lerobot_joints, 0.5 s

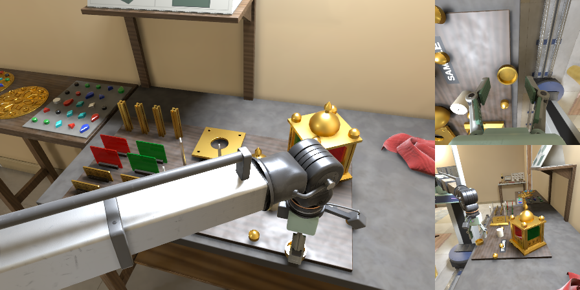R joints -40 85 146 182 0 -85 40, 651 505 58, 0 0 -100, 0 -100 0, 68. Torso joints 662. Camera 628 131 659, -26 70 -67, 95 30 -6
{"j1.pos": -40.1, "j2.pos": 85.1, "j3.pos": 146.1, "j4.pos": 182.1, "j5.pos": 0.0, "j6.pos": -85.1, "j7.pos": 40.1, "grip.pos": 71, "t1.pos": 662.1}

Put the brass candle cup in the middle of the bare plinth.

{"j1.pos": -40.0, "j2.pos": 83.4, "j3.pos": 147.9, "j4.pos": 183.6, "j5.pos": 0.0, "j6.pos": -83.4, "j7.pos": 40.0, "grip.pos": 71, "t1.pos": 662.1}
